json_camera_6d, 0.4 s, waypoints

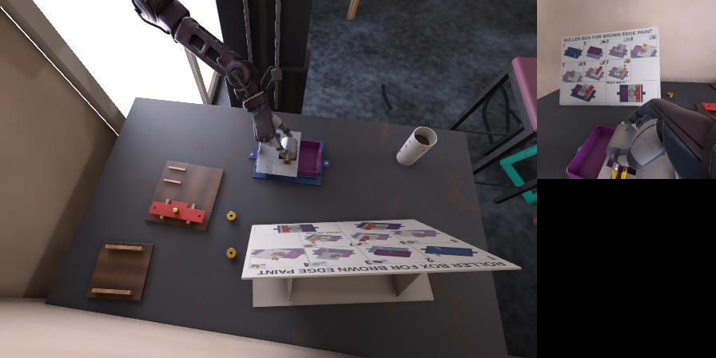R 51 -97 708, 70 41 59, -17 89 -41, 23, tips 12 19 104, 13 69 106, 6 38 53, -8 36 47, -18 35 43. Base. Camera 694, -1 -42 -91
{"arm": {"position": [0.051, -0.097, 0.708], "rotation": [0.691, -0.186, -0.699, -0.175, 0.895, -0.411], "gripper": 0.023, "thumb": [0.012, 0.019, 0.104], "index": [0.013, 0.069, 0.106], "middle": [0.006, 0.038, 0.053], "ring": [-0.008, 0.036, 0.047], "little": [-0.018, 0.035, 0.043]}, "base": [0.000, 0.000, 0.000]}

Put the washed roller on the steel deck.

{"arm": {"position": [0.050, -0.101, 0.709], "rotation": [0.694, -0.184, -0.696, -0.170, 0.898, -0.407], "gripper": 0.008, "thumb": [0.011, 0.036, 0.099], "index": [0.015, 0.041, 0.099], "middle": [0.006, 0.037, 0.053], "ring": [-0.009, 0.035, 0.047], "little": [-0.018, 0.035, 0.043]}, "base": [0.000, 0.000, 0.000]}
